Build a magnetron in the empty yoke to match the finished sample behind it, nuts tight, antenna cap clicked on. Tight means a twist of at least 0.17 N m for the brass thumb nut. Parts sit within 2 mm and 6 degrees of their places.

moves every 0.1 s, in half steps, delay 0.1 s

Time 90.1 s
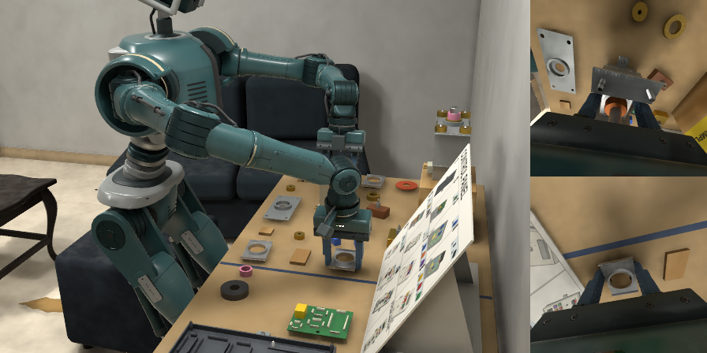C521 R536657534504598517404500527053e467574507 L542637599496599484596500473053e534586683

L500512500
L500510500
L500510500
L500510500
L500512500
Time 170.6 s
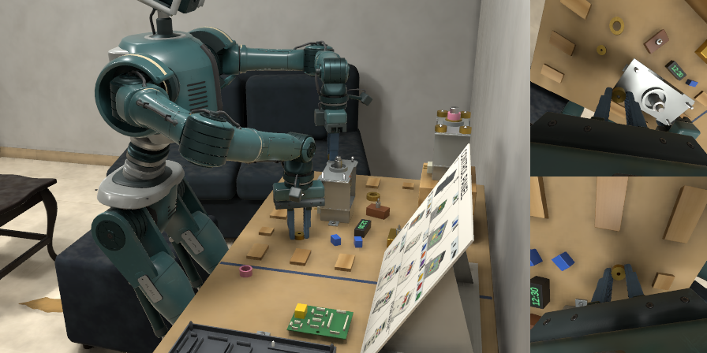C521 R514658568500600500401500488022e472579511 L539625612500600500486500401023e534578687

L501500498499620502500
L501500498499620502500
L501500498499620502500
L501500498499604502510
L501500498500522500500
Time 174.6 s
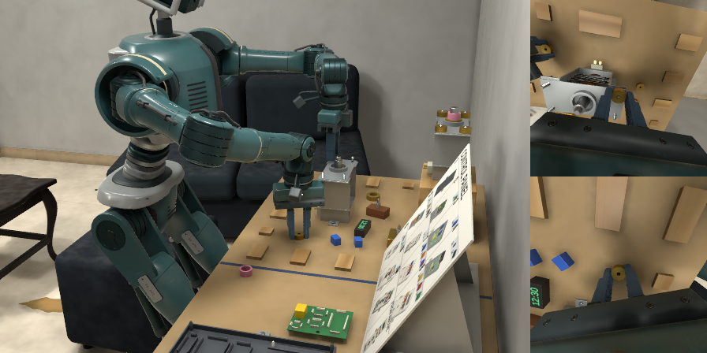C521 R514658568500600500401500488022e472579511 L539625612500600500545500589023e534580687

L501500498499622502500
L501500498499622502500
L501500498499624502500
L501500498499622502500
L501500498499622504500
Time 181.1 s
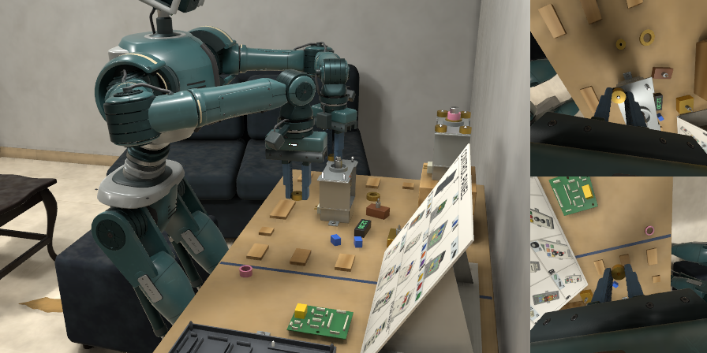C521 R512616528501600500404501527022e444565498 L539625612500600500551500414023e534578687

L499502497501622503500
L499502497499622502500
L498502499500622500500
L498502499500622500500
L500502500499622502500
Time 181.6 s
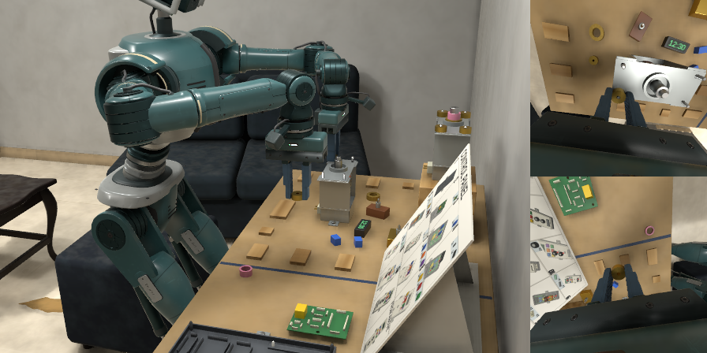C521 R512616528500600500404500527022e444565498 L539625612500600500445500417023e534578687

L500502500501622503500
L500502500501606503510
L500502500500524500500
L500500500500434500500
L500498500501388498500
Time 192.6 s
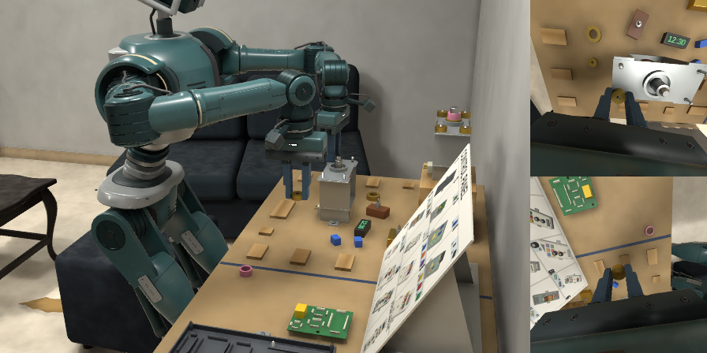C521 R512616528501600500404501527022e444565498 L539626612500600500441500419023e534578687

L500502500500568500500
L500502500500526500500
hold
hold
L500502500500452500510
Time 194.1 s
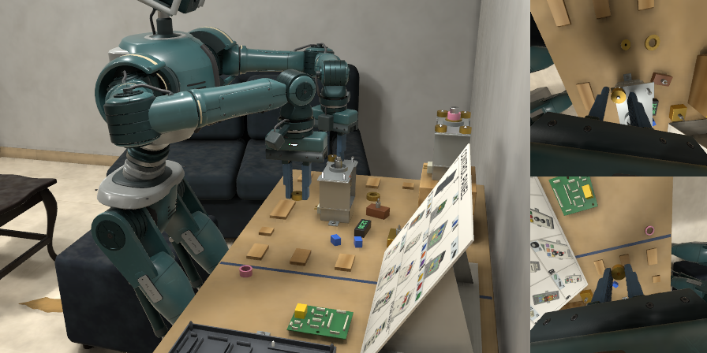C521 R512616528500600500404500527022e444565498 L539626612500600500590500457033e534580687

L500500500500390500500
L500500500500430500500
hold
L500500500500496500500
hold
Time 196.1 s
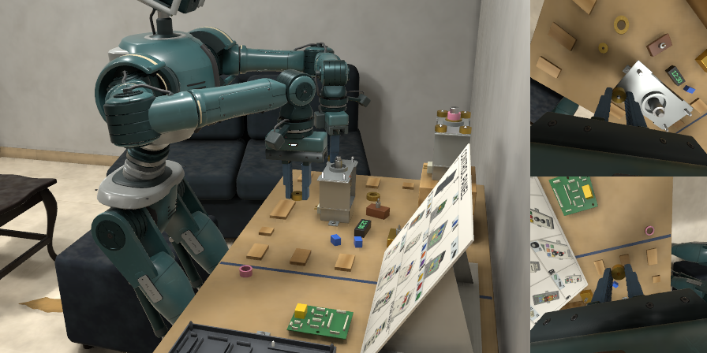C521 R512616528500600500404500527022e444565498 L539626612500600500517500401023e534579687

L500500500500520500500
L500500500500540500500
L500500500500550500500
L500500500500548500500
L500500500500530500500
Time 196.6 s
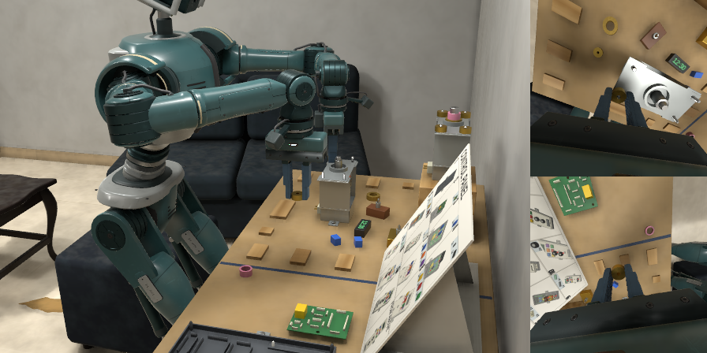C521 R512616528500600500404500527022e444565498 L539626612500600500491500400024e534579687

hold
hold
L500500500500520500500
L500500500500540500500
L500500500499548502500
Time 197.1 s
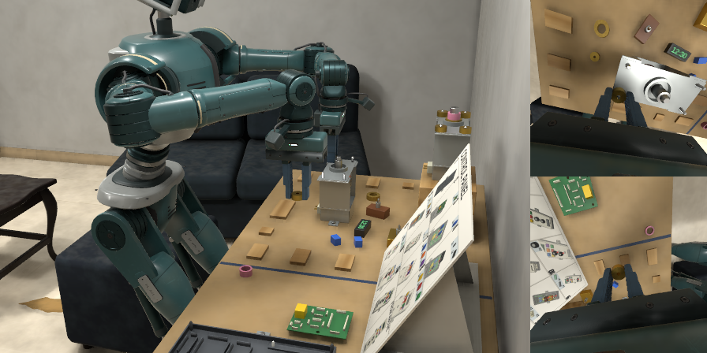C521 R512616528500600500404500527022e444565498 L539626612500600500469500405023e534579687

L500500500501544503500
L501500498500528500500
hold
hold
L500500500500504500500
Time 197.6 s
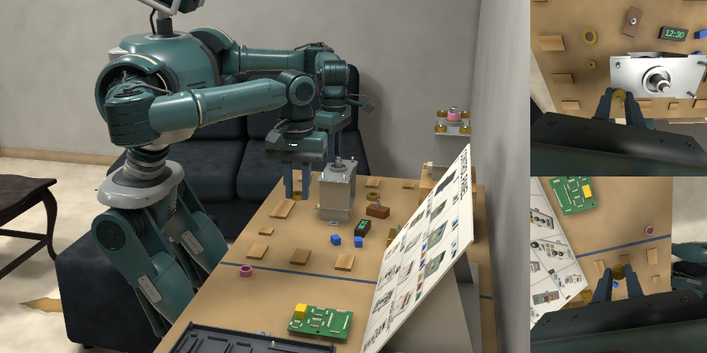C521 R512616528500600500404500527022e444565498 L539626612500600500450500413022e534579687

hold
L500500500500504500513
hold
hold
hold
L500490500
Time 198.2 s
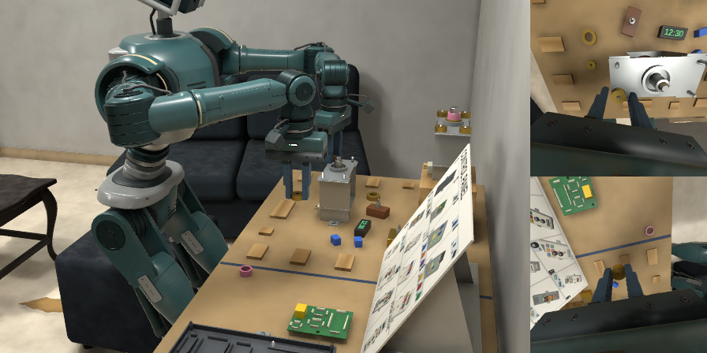C521 R512616528500600500404500527022e444565498 L539626612500600500449499414035e534579687

L500474500
L500466500500492500500
L501470503500478500500
L505480506500458500500
L506486508500434500500
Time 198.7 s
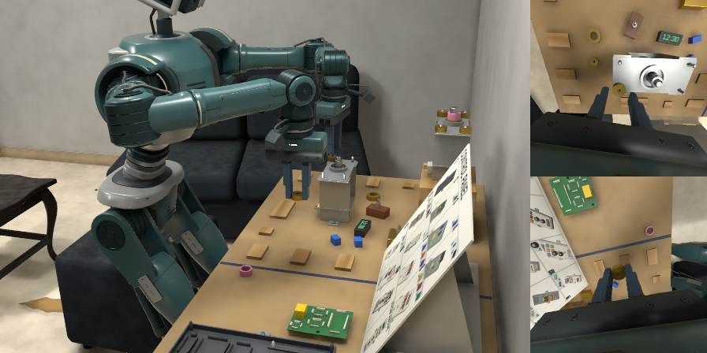C521 R512616528500600500404500527022e444565498 L539620612500600500459499409035e534576687

L508490509502416501503
L508494509502410501500
L508496509501408498500
L509496511501408498500
L509498511501408498500
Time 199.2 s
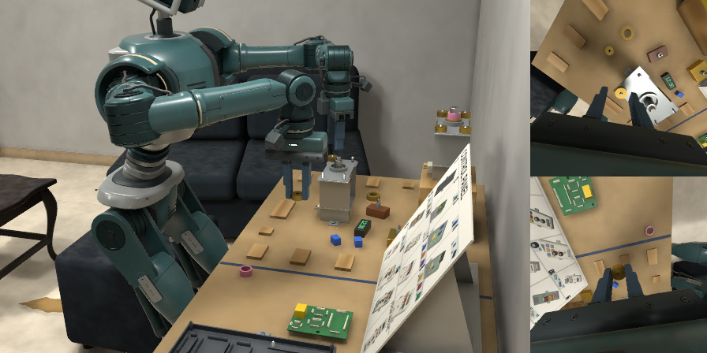C521 R512616528500600500404500527022e444565498 L541617615500600500542500409038e534574689

L509498511500406500500
L507498511500408500500
L507500511501408498503
R504500508500498500500 L508500509501406498500
R509500518500494500500 L508500509500408500500
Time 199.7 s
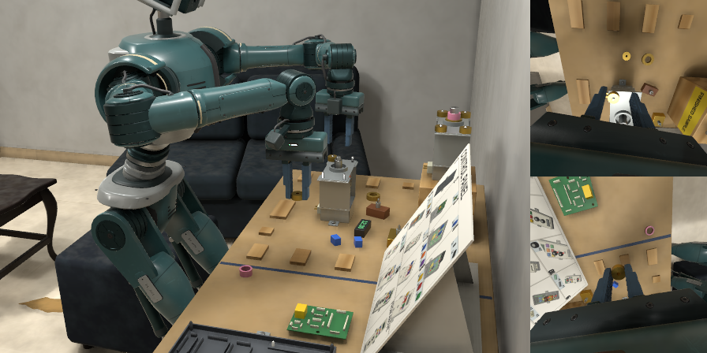C521 R513616529501600500404501527022e444565499 L543617618500600500596500473041e534574692

R518500531500492500500 L509500511500408500500
R523500541500488500500 L509500511501408498500
R530502551500486500500 L507500511501406498500e499494510
R535502561500482500500 L507500511500406500500e498494512
R539502571500480500500 L509502511500406500503e498494506
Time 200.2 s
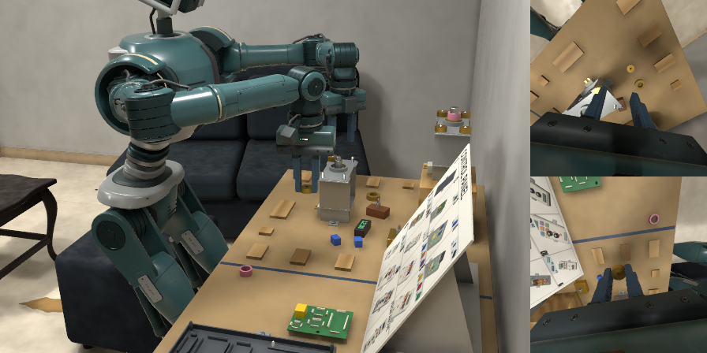C521 R519616540500600500401500515022e455563502 L545617621500600500583500555041e534574694

R539502575500478500500 L510504509500408500500
R542502574500478500500e566490537 L508502509501408498500
R543500576501478498500 L508502509501406498500
R543502578501478498500 L507508511500406500500
R541504576500478500500 L507510511500408500500
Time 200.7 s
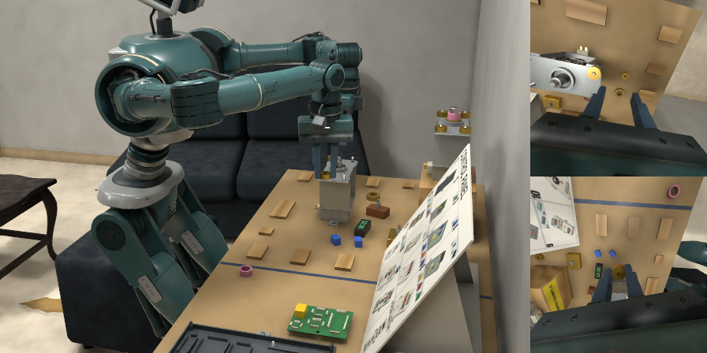C521 R530617561500600500400500495022e473562513 L548618623500600500512500599044e533573697

R540504571500480500500 L507510511501408498503
R538506566501480498500 L507512511501408498500
R532510558501484498500 L507516511500408500500
R525514546500486500500 L508522509500408500500
R518516531500490500500 L508530509500410500500
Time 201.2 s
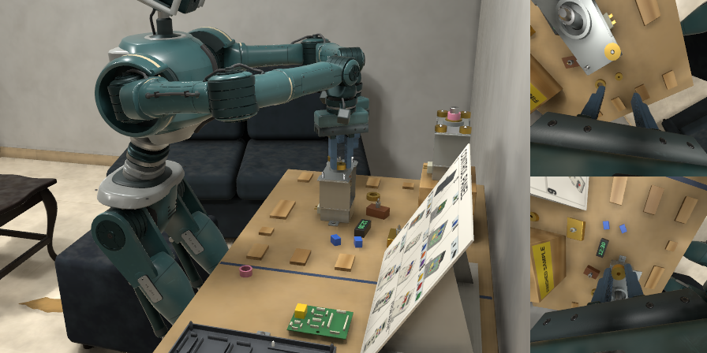C521 R540619577500600500402500478022e486563525 L550622626500600500433500575047e533575699

R510518520 L508540509500412500500
R505516510500498500500 L506552508501426498500
R503508503500498500500 L503562505501452498500
L501568503500476500500
R500500500 L500568500
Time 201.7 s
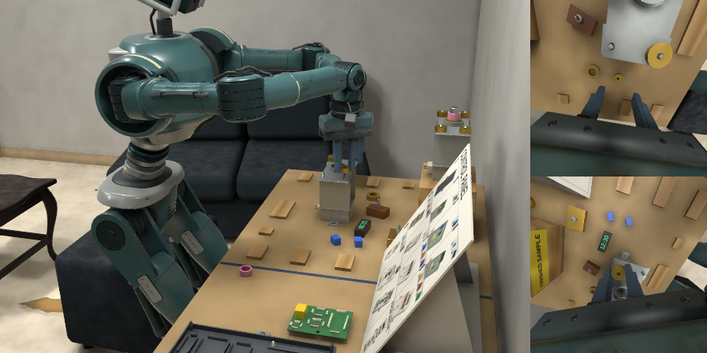C521 R541622580500600500403500475022e488564527 L551637628500600500404500528047e532582701

L500562500500498500500
L500552500
L500536500
hold
L500502500
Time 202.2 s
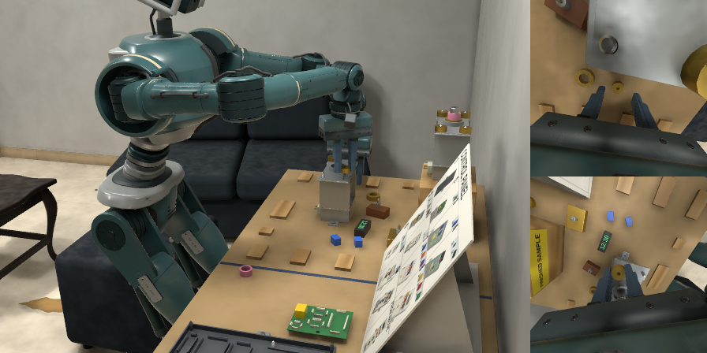C521 R541622580500600500403500475022e488564527 L551648628500600500404500527047e531588700

hold
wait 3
R499502502
R499504502
R499508502
R500510500
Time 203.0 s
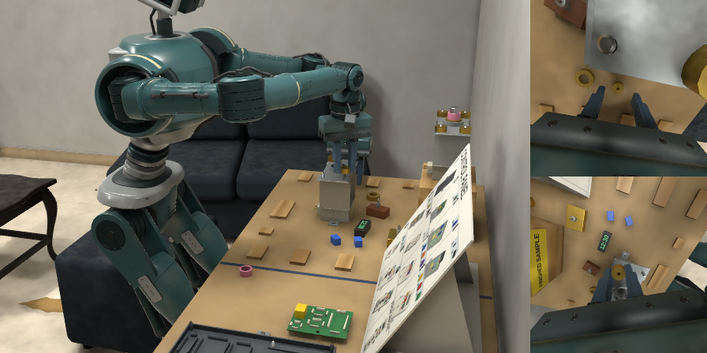C521 R541623580500600500403500476022e488565527 L551648628500600500404500527047e531588700

R500510500
R500510500
R500510500
R500512500
R500510500
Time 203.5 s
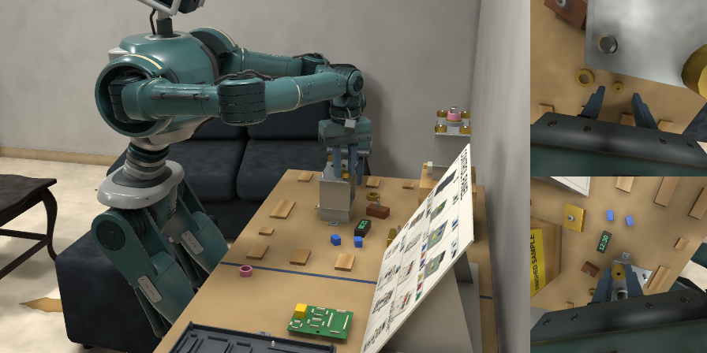C521 R541626580500600500403500475022e488566527 L551648628500600500404500527047e531588700

R500508500
R500500500
hold
hold
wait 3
R500500500502548501500 L502518501
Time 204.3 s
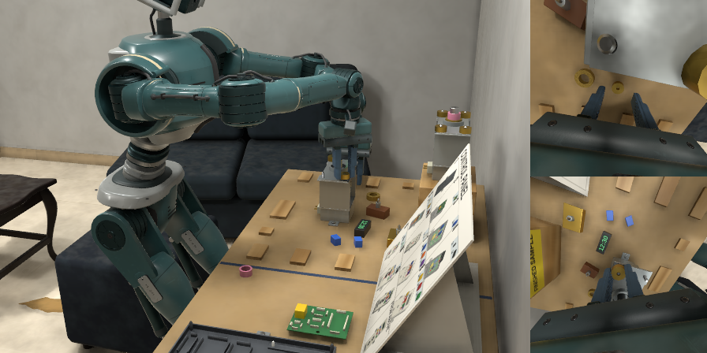C521 R541626580500600500403500476022e488566527 L551648628500600500404500527047e531588700

R500500500502596501500 L503536503500500500490
R500500500502616501500 L501542503
R500500500502616501500 L502534501500500500460
R500500500502616501500 L500520500500500500463
R500500500502618501500e499488502
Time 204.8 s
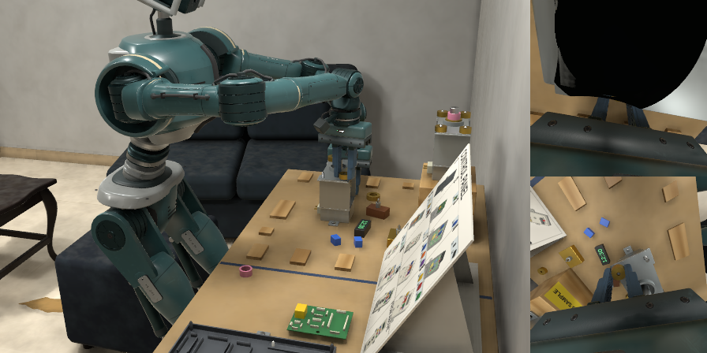C521 R541626580500600500426500567022e488566527 L552656628500600500404500527023e531592700

R500500500502618501500
R500500500502616501500
R500500500502616501500
R500500500502618501500
R500500500502618501500
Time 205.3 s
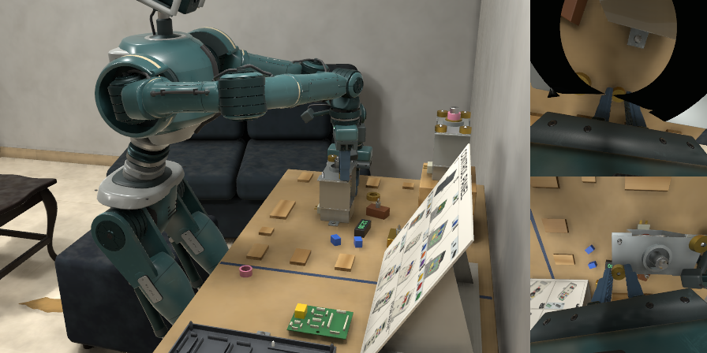C521 R541626580500600499524501597022e488563528 L552656628500600500404500527022e531592700

R500500500502618501500
R500500500502616501500e499488502
R500500500502618501500
R500500500502618501500 L500504500
R500500500502618501500
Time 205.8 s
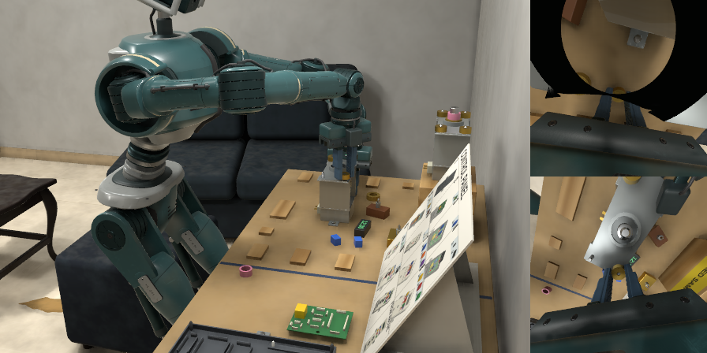C521 R541626580499600500597501524022e488561529 L552656628500600500404500527022e531592700

R500500500502616501500
R500500500500602500511
R500500500500520500500
R500500500500432500500
R500500500500386500500e501508498
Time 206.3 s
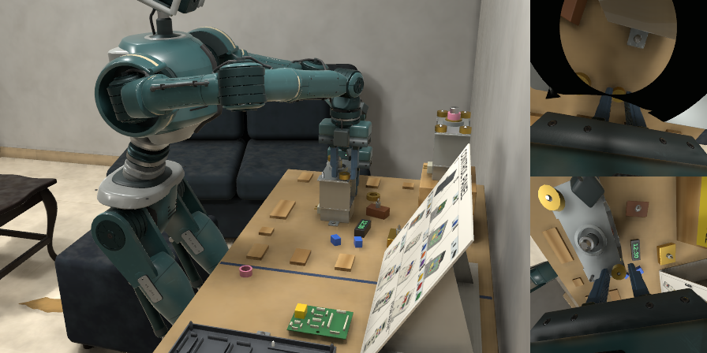C521 R541626580499600500599500486033e488560529 L552656628500600500404500527022e531592700

R500502500500378500500
R500500500500378500500
R501500498500378500500
R501500498500378500500
R502500501499378497500e499504497
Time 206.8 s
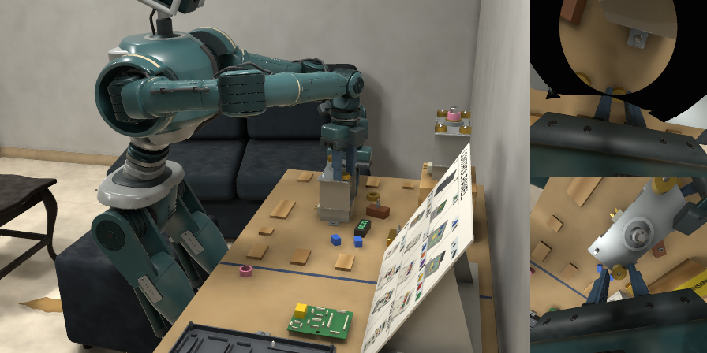C521 R541626580499600500564501577033e488562528 L552656628500600500404500527022e531592700

R502500501499380497500
R500500500500378500500
R500502500500378500500
R500502500500378500500
R500500500498378499500
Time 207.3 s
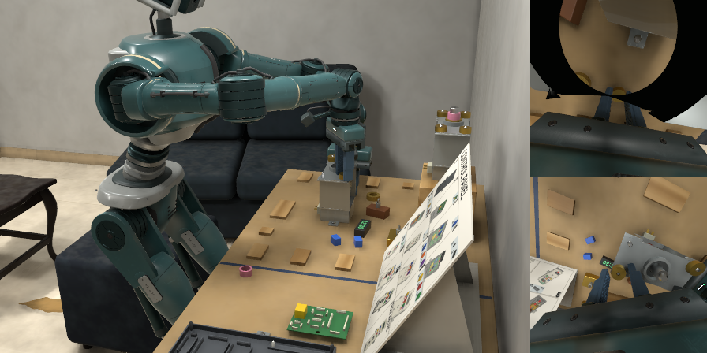C521 R541626580500600500449500586033e488565527 L552656628500600500404500527022e531592700

R502500501498378499500e500500500
R500500500500380500500
R500500500500378500500
R500500500500378500500
R502502501498378499500
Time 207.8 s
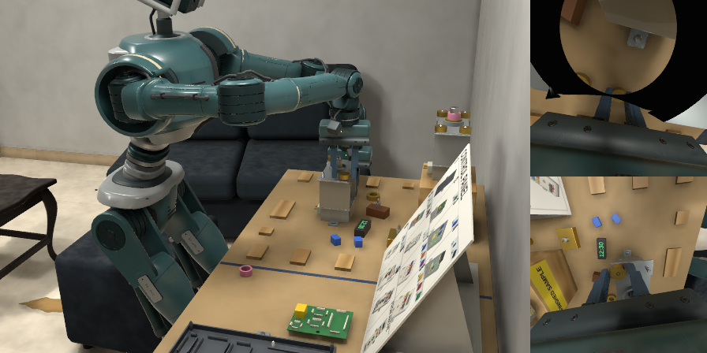C521 R541626580500600500400500492033e488567527 L552656628500600500404500527022e531592700

R503500499498378499500
R500500500500378500500
R500500500500380500500e500500500
R500502500500378500500
R500500500498378499500
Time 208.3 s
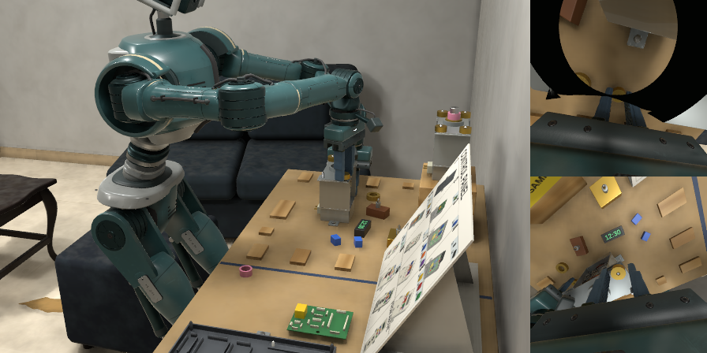C521 R541626580500600501464500407033e488568527 L552656628500600500404500527022e531592700

R500500500498378499500
R500500500500378500500
R500502500500394500479
R500502500500478500500
R500500500500568500500e501490503
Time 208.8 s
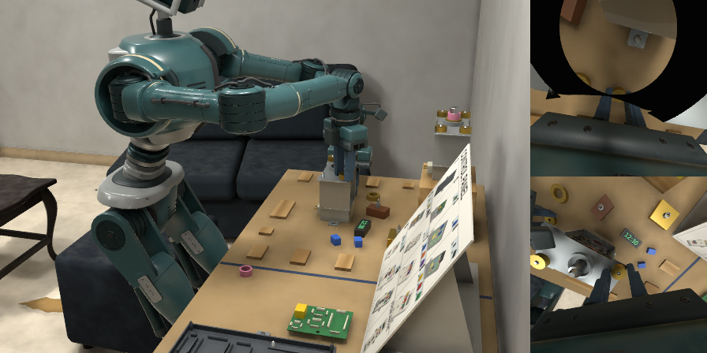C521 R541626580500600500544500410023e488570527 L552656628500600500404500527022e531592700

R500500500500612500500
R500500500500622500500
R500500500502624501500
R500500500502622501500
R500500500502622501500
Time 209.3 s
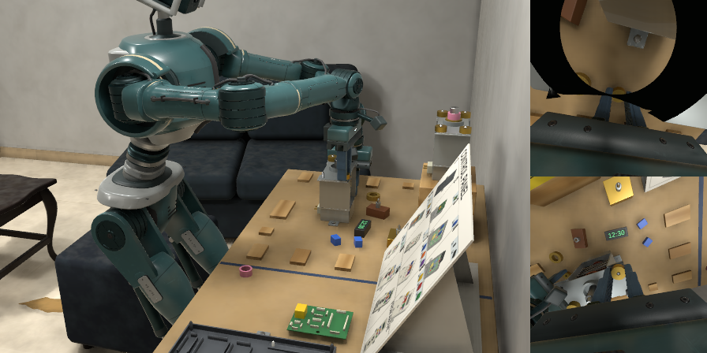C521 R541626580500600500442500419022e488568527 L552656628500600500404500527022e531592700

R500500500502622501500
R500500500502622501500e498490499
R500500500502624501500
R500500500503622499500
R501500498503620499500
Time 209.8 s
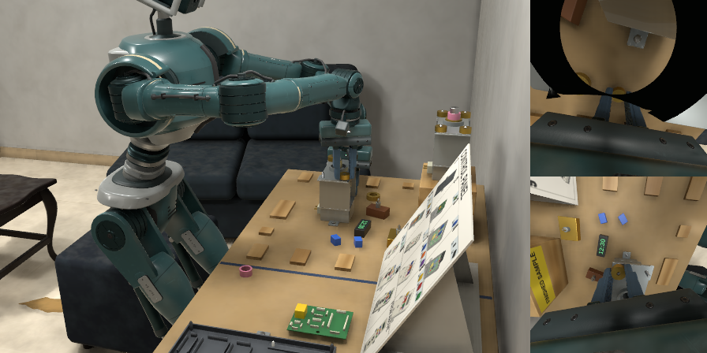C521 R541627580500600499402500518022e489566528 L552656628500600500404500527022e531592700

R500500500503620499500
R500500500502624501500
R498500499502624501500e498488499
R498500499502622501500
R498500499502622501500
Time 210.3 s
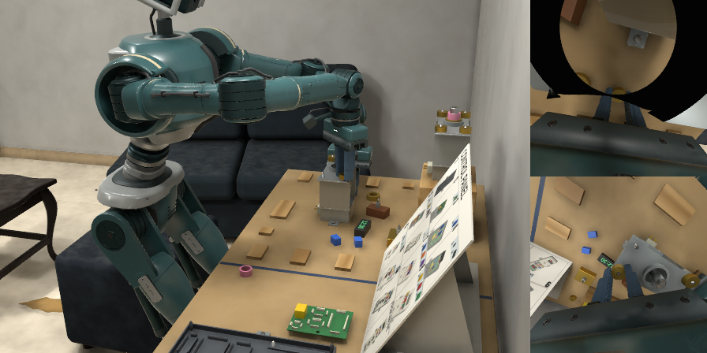C521 R541627580500600500462500593022e488565528 L552656628500600500404500527022e531592700

R498500499502622501500
R498500499502622501500
R498500499502622501500
R498500499502620501500e501486504
R500500500502622501500
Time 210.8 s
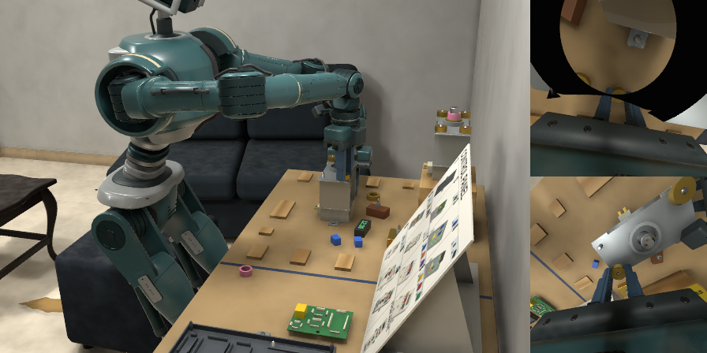C521 R541627580500600499575501567022e488562528 L552656628500600500404500527022e531592700

R499500502502622501500
R499500502503624499500
R499500502503622499500
R499500502503614499500
R500500500502572501500
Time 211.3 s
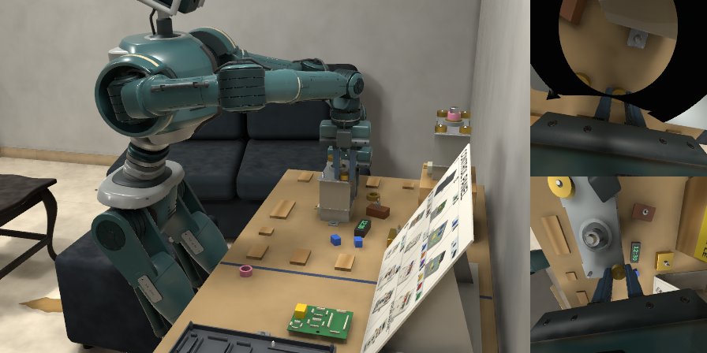C521 R541627580500600499593500464022e488560529 L552656628500600500404500527022e531592700

R500500500502528501500
hold
hold
R500500500500450500511 L499484502500502500500
R500500500500400500500e499504497 L501462504500508500500
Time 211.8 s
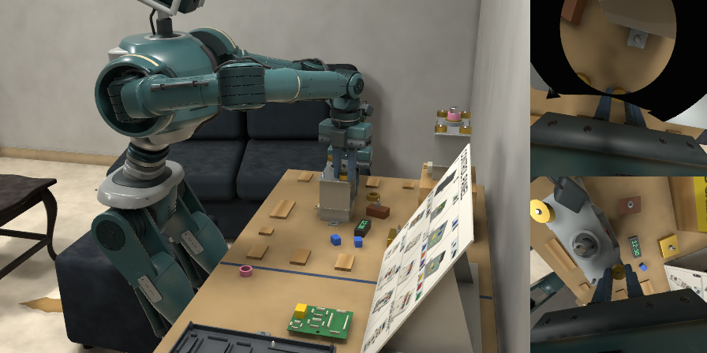C521 R541627580499600499594500465023e488560529 L552656628500600500404500528022e531591700

R500500500500380500500 L501442509500530500500
R500500500500380500500 L501436517500556500500
R500500500500378500500 L499438525499576502500
R500500500500378500500 L499446529499588502500
R500500500500378500500 L499452529500594500500
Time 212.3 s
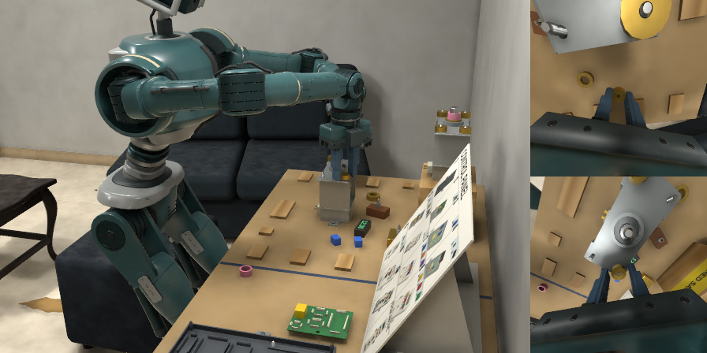C521 R541627580499600500573501568033e488563528 L551640633500600500432500573022e531584706

R500500500500378500500 L499458529500594500500
R500500500501378498500e499502497 L499462529500592500500
R500502500501378498500 L499464529501592503500
R500500500498380499500 L499466529501594503500
R500500500498380499500 L499466529499594502500
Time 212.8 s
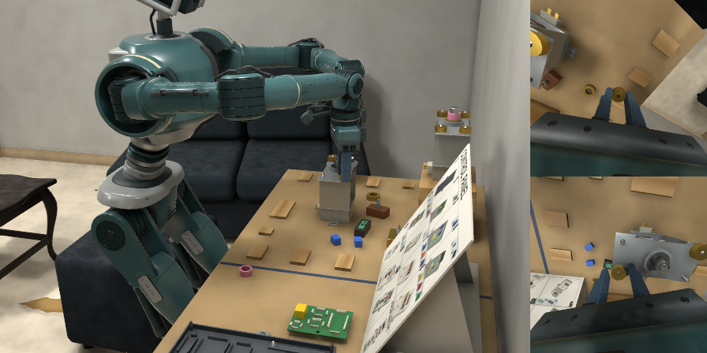C521 R541627580500600500471500596033e488564528 L551630641500600500511500599022e529578713

R502500501500378500500 L499468529500594500500e490480526
R500500500500378500500 L497470529500594500500e490478526
R500500500500378500500 L499470529499594502500
R500502500498380499500 L499472529499594502500
R500500500498378499500 L499472529500594500500
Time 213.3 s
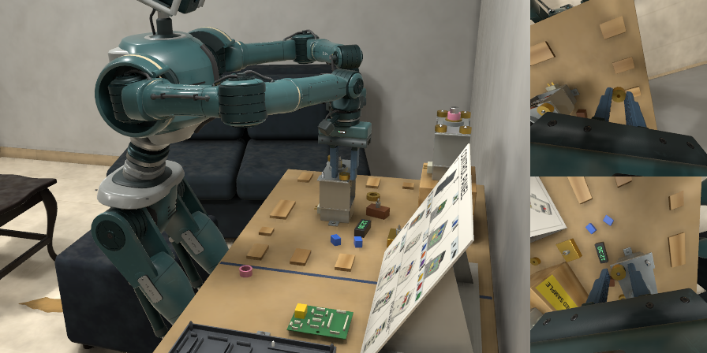C521 R541627580500600500401500516033e488567527 L551621649500600499583500556022e526574720

R500500500500378500500 L497472530502594501500
R500500500500380500500e500500500 L497472529501590503500
R500500500500378500500 L500474525499584502500
R500500500498378499500 L500482519499564502500
R500500500498378499500 L500488515500544500500
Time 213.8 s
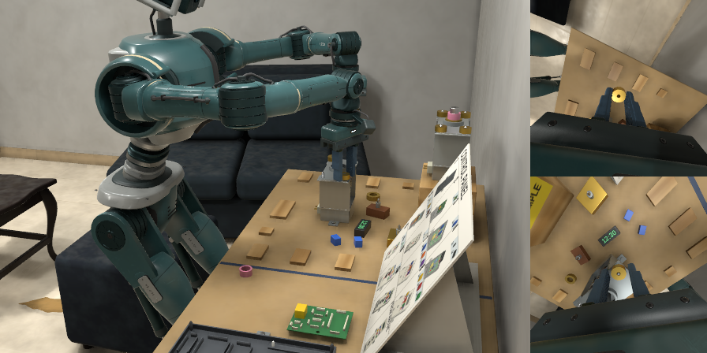C521 R541627580500600500443500418033e488568527 L550615656500600500599500483022e523572725

R500500500500380500500 L500494506500522500500
R500500500500380500500 L499498502500508500500
R500500500500380500500
R500500500498394499479
R500500500500476500500e500496500
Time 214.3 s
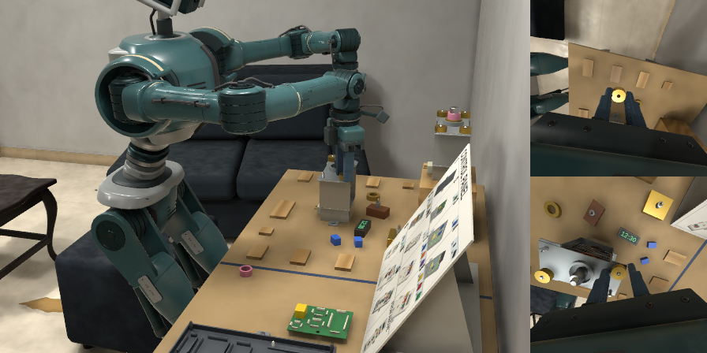C521 R541627580500600500545500410032e488570527 L550614657500600500596500473022e522572725

R500502500500566500500
R500500500500614500500
R500500500500622500500
R500500500502622501500
R500500500502622501500e498490499
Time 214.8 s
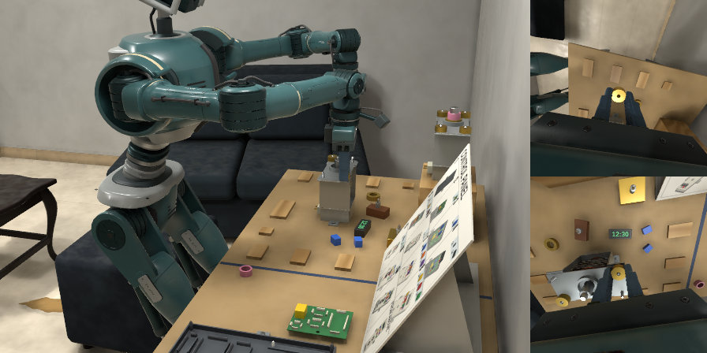C521 R541627580500600500460500408022e488569527 L550614657500600500596500473022e522572725

R500500500502624501500
R500500500502622501500
R500500500502622501500
R500500500502622501500
R500500500503624499500
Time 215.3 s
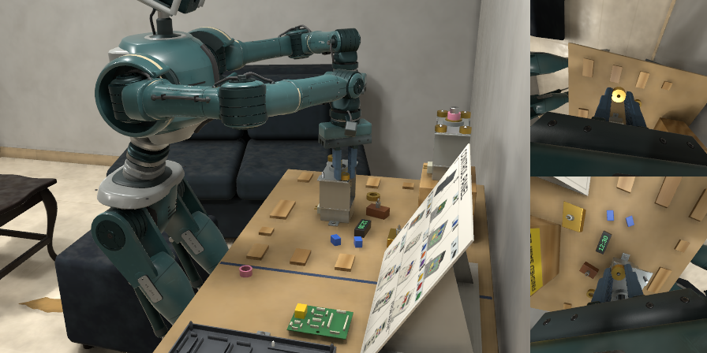C521 R541627580500600499400500497022e489567528 L550614657500600500596500473022e522572725

R500500500503622499500e498488499
R500500500502622501500
R500500500500622500500
R500500500500622500500
R500500500502622501500
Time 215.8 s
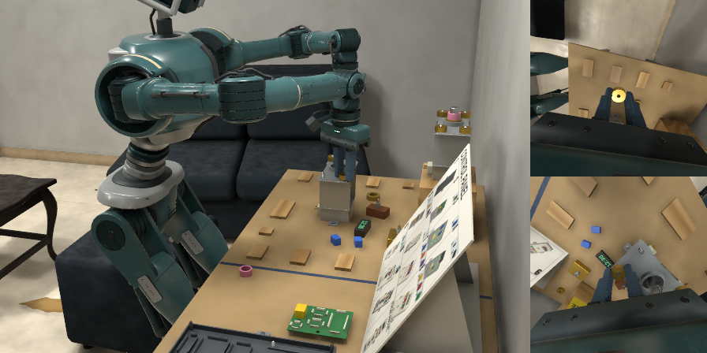C521 R541627580500600499453500588022e488565528 L550614657500600500596500473022e522572725

R500500500502622501500
R500500500502622501500
R500500500502622501500
R500500500502622501500e499488502
R500500500503622499500
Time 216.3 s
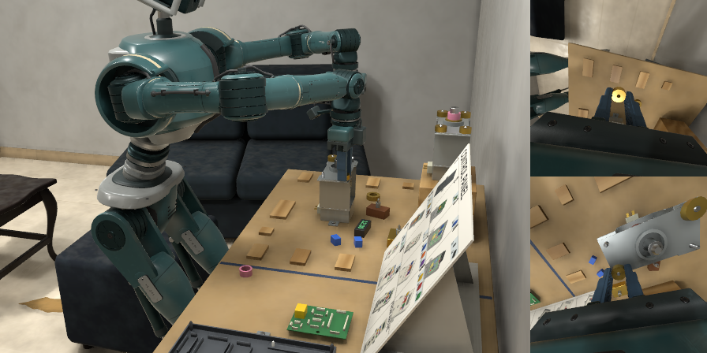C521 R541627580499600499550501587022e488564528 L550614657500600500596500473022e522572725

R500500500503622499500
R500500500502622501500
R500500500502622501500
R500500500502622501500
R500500500502606501511e497486501
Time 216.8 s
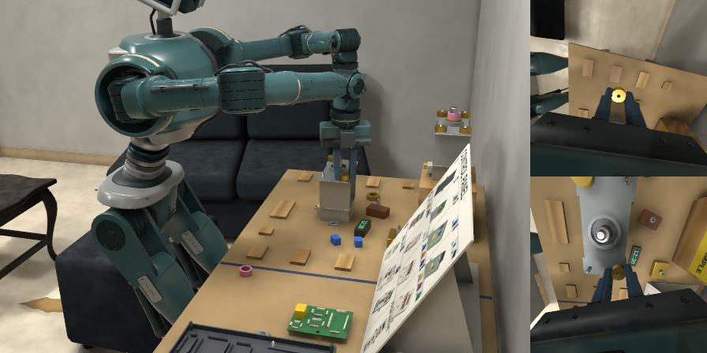C521 R541627580500600500598500481022e488561529 L550614657500600500596500473022e522572725

R500500500500522500500
R500500500500432500500
R499502502500388500500
R500502500500378500500
R500500500500378500500
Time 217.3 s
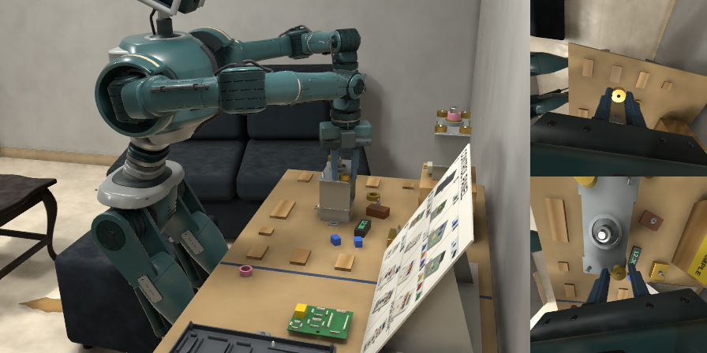C521 R541627580499600500596501528033e488562529 L550614657500600500596500473022e522572725

R500500500501378498500
R501500498499378497500
R501500498498378499500e500502500
R500500500498378499500
R499500502500378500500
